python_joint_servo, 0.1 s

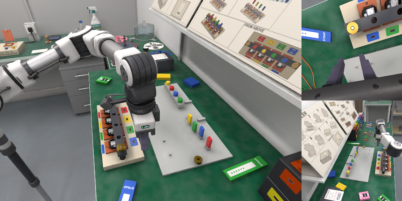R joints -26 104 83 102 75 94 108, 679 -221 105, 0 0 -100, 9 100 0, 36. Torso joints 572. Base. Camera 601 -566 506, 23 77 -59, 95 -30 -2
arm.servo_j([-0.456, 1.815, 1.444, 1.783, 1.306, 1.641, 1.884])
arm.gripper.move(0.036)
torso.move(0.572)
base.move(0.000, 0.000, 0.000)

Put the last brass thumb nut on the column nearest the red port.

arm.servo_j([-0.407, 1.827, 1.497, 1.680, 1.316, 1.605, 1.590])
